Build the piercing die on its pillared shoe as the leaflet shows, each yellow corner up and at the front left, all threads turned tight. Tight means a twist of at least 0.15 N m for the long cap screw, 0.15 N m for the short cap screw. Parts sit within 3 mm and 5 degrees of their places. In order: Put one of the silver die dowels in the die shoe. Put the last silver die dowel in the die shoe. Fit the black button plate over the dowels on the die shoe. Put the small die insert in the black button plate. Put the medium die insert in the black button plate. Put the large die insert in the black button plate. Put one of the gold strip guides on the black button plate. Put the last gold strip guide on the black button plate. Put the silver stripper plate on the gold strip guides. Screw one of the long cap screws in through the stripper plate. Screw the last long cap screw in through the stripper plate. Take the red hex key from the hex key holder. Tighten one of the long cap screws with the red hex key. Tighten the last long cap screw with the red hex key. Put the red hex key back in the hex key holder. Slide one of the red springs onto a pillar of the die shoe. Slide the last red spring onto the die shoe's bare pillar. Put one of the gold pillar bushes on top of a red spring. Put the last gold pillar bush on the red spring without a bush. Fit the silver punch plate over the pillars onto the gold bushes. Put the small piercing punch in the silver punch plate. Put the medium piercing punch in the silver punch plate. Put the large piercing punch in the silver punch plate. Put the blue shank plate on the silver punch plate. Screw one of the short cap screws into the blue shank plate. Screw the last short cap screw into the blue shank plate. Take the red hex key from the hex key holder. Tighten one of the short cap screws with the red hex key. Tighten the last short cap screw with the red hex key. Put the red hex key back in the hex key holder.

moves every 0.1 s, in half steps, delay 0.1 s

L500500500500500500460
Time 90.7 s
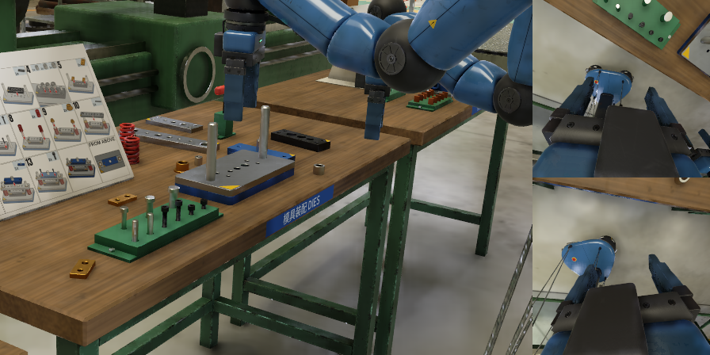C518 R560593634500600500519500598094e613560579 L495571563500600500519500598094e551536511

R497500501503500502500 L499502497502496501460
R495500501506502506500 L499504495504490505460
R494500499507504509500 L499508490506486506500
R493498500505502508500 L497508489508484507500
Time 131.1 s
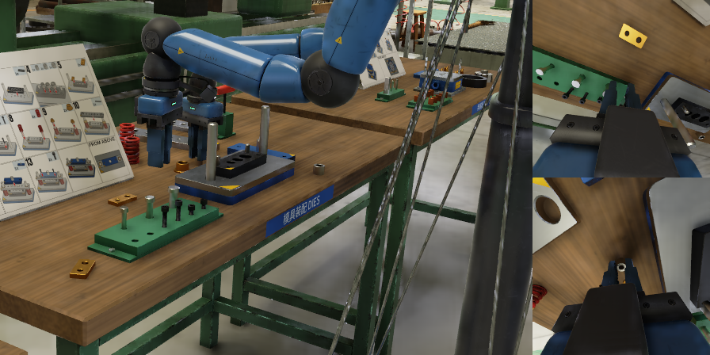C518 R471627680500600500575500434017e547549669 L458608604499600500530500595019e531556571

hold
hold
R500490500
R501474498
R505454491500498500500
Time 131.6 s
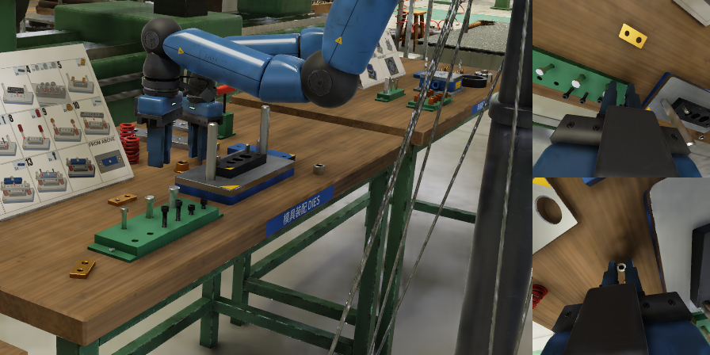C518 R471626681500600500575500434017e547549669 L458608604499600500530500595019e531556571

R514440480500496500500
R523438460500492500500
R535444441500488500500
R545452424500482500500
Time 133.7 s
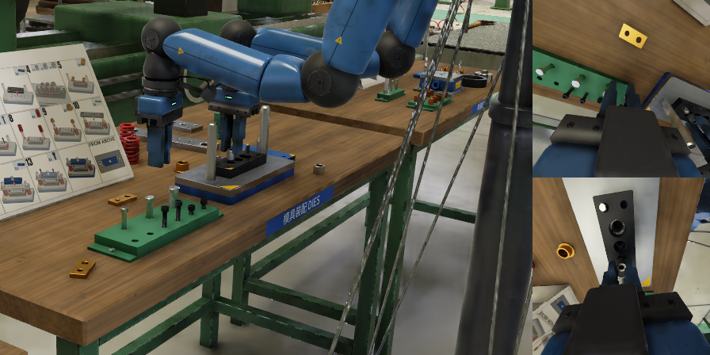C518 R490612647500600500590500456017e569558658 L458608604499600500530500595019e531556571

R500516500500498500500
R500516500
R500514500
R500508500
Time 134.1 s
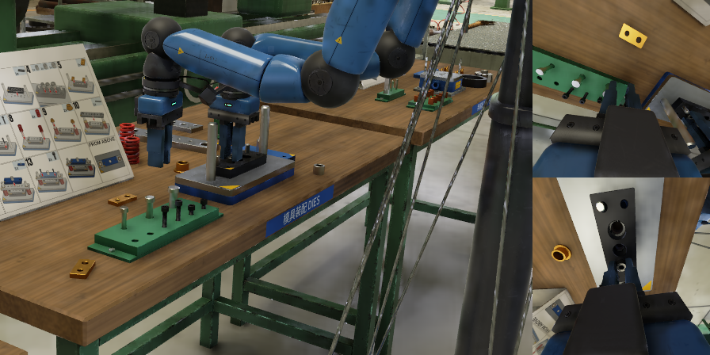C518 R490616647500600500590500457017e569558658 L458608604499600500530500595019e531556571

hold
hold
hold
R500500500500500500510
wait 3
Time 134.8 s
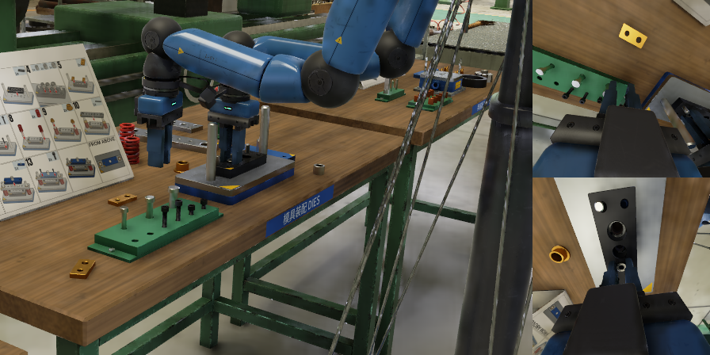C518 R490617647500600500590500457017e569558658 L458608604499600500530500595019e531556571

hold
hold
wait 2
R500488500
R501476503
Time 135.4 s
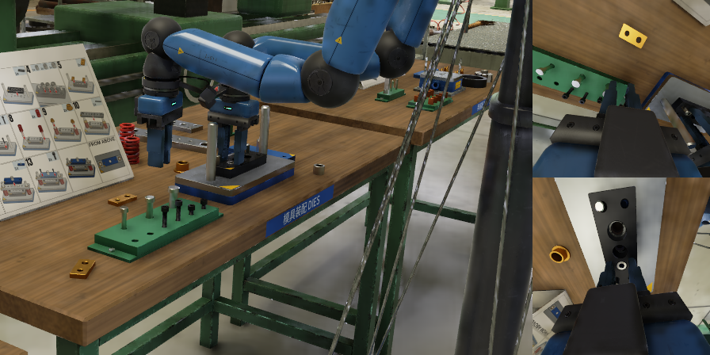C518 R490617647500600500590500457027e569558658 L458608604499600500530500595019e531556571

R501464510
R500458523499502497500
R499464548499504497500
R500478574501506498500
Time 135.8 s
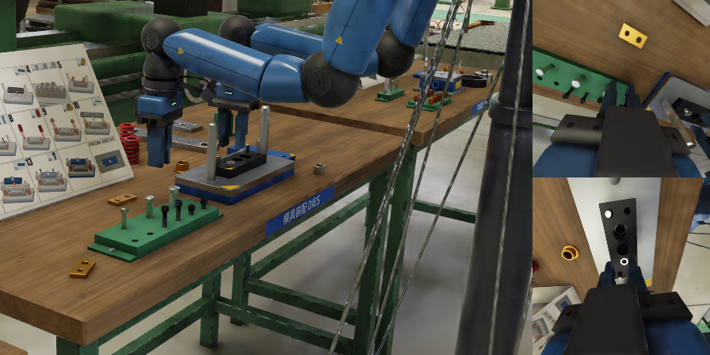C518 R490609651500600500590499456027e569557659 L458608604499600500530500595019e531556571

R500490598501506498500
R501496612499508497510
R507498618499508497500
R510500617501506498500
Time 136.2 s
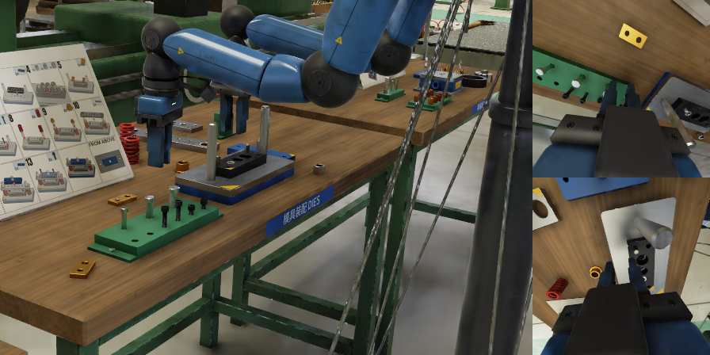C518 R490607673502600499587498451027e568557664 L458608604499600500530500595019e531556571

R514502618
R519504618502502501500
R524504616502504501500
R526504617
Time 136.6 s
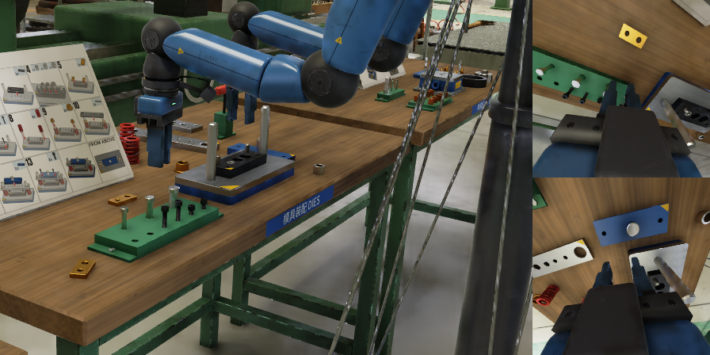C518 R493607696502600499586498449037e567556670 L458608604499600500530500595019e531556571

R525504619502502501500
R526506617
R526508617502502501500
R527510616
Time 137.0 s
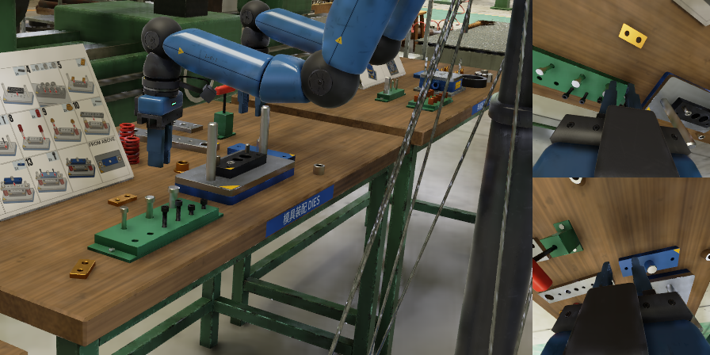C518 R499609725502600499585498447037e565555679 L458608604499600500530500595019e531556571

R526512613502502501500
R524516609
R520526593502502501500
R516536572
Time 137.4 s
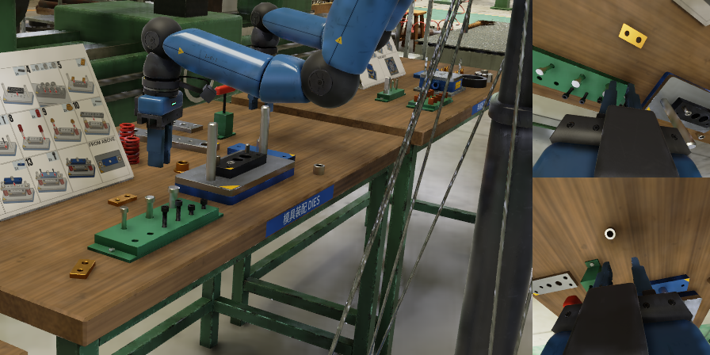C518 R505612750501600499584499445037e561550692 L458608604499600500530500595019e531556571

R511540544
R506536522
R500526507
R499512502502500501500
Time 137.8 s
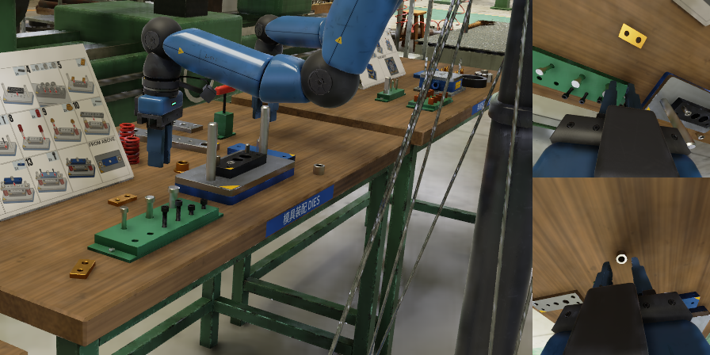C518 R507621758501600499584499445037e558545700 L458608604499600500530500595019e531556571

R500506500
hold
hold
hold
R501508498
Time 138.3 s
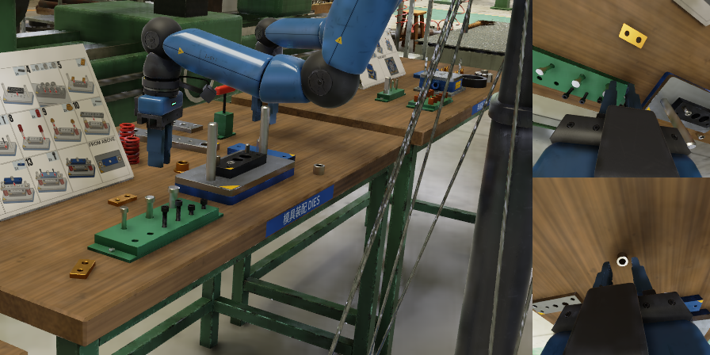C518 R507622759500600500584500445037e558545700 L458608604499600500530500595019e531556571

R504518498502502501500
R503520499
R503518499
R500510500
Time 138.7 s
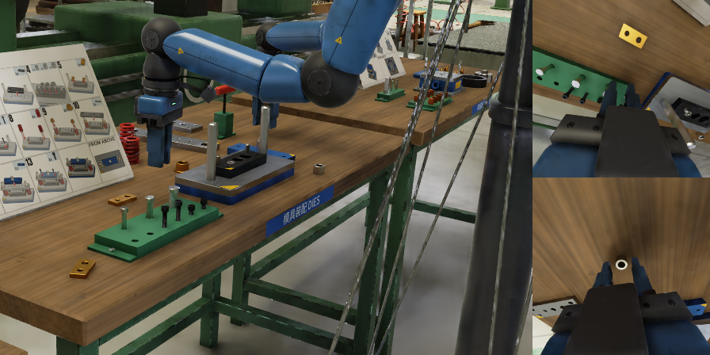C518 R507625758500600500583500444037e558545700 L458608604499600500530500595019e531556571

hold
hold
R500498500500500500463
hold
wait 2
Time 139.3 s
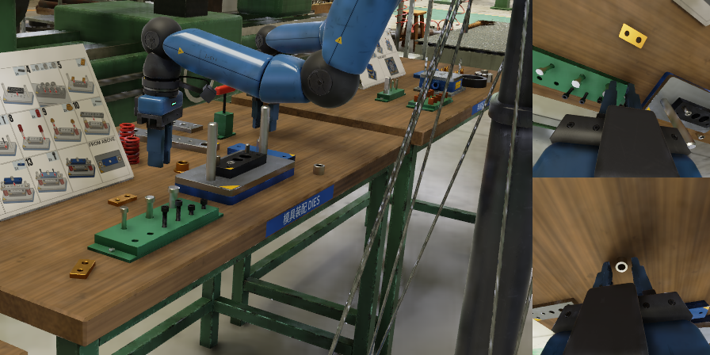C518 R507627758500600500583500444037e558544701 L458608604499600500530500595019e531556571

hold
hold
hold
hold
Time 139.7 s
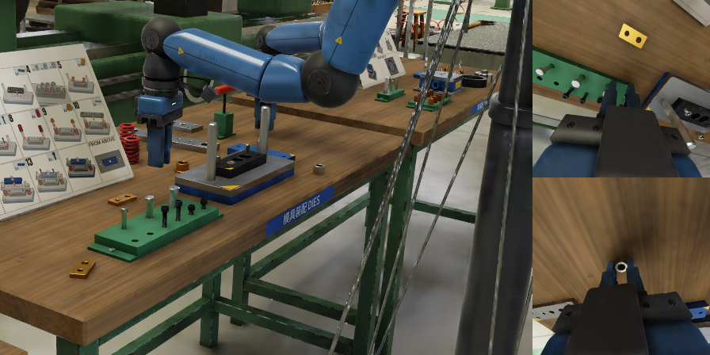C518 R507627758500600500583500444021e558544701 L458608604499600500530500595019e531556571

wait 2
R500488500
R501474498
R500458488500498500500
R495448476500494500500
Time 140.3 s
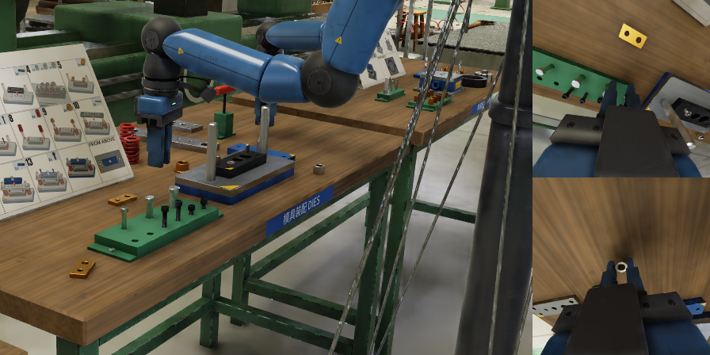C518 R507623758500600500583500444021e559545700 L457608604500600500530500595019e531556571

R489452452498488499500
R483462430498482499500
R479470409498476499500
R477476394498472499500
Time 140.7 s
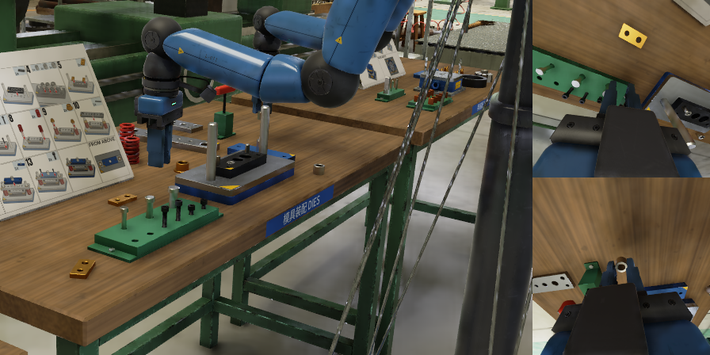C518 R505613746500600500589500454021e562550692 L458608604499600500530500595019e531556571

R475480388498472499500
R476482386498470499500
R476484386498470499500
R476484386498470499500
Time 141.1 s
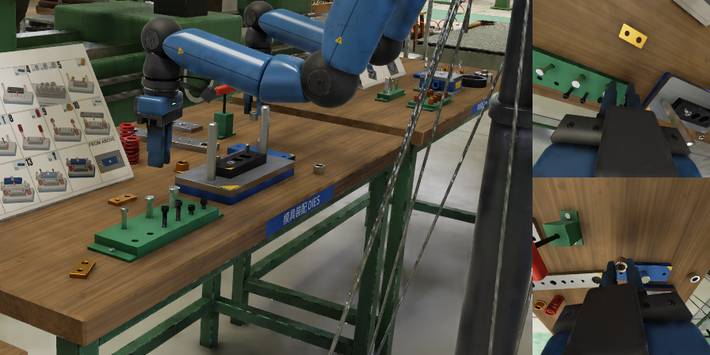C518 R499609722500600500597500474021e566555680 L458608604500600500530500595019e531556571

R475484385498470499500
R475486385498472499500
R477486385498472499500
R482488385498470499500
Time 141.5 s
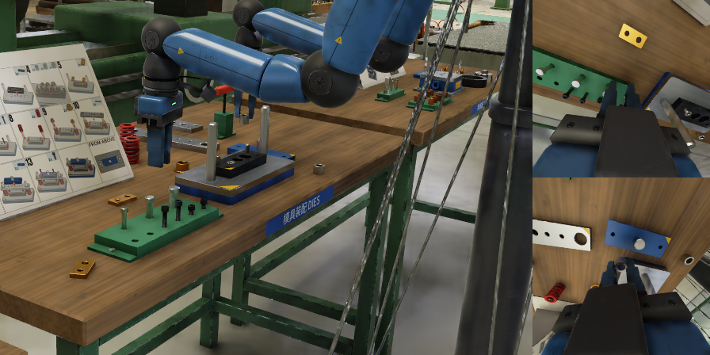C518 R495606700501600500600499493021e568557671 L458608604499600500530500595019e531556571

R486488385498470499500
R491490386500472500500
R498498390499474502500
R503506397499476502500
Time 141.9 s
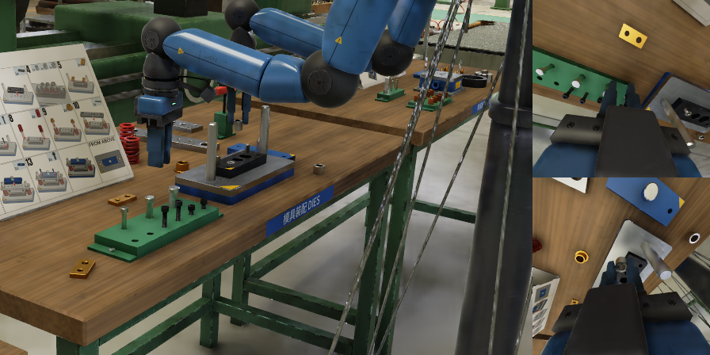C518 R492603671501600501598499518021e569558664 L458608604499600500530500595019e531556571

R504516414499480502500
R505526436499484502500
R504532461497490501500
R502532480
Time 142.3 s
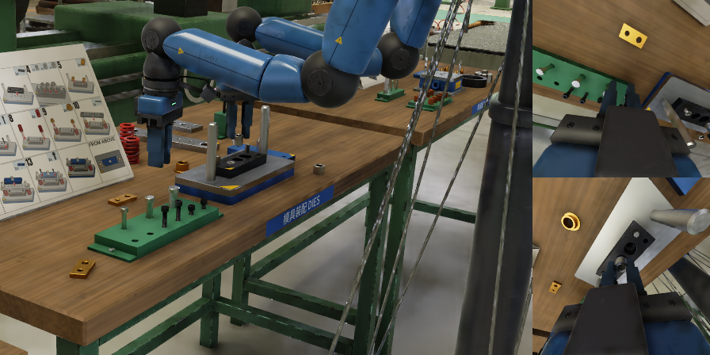C518 R493607655500600501595500531021e572558660 L458608604499600500530500595019e531556571

R501522491
R499512497
R500506500
hold
